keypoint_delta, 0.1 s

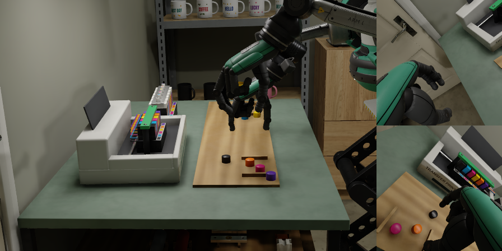R 140 411 1317, 0 100 1, -100 0 5, 47, tips 15 5 124, 15 91 125, 7 43 74, -10 40 66, -21 39 60. L 99 280 1031, 0 100 0, 100 0 -9, 43, tips 15 -18 125, 24 -76 125, 6 -76 125, -10 -40 66, -21 -39 59. Base. Camera 528, -1 29 96, 100 4 0

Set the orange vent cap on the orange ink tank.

R500537500484500500514500499t500511500i500488500m500501499r500500499l500500500 L500500500495500501504500500t500500500i499500500m500499500r500500500l500500500 B500500500
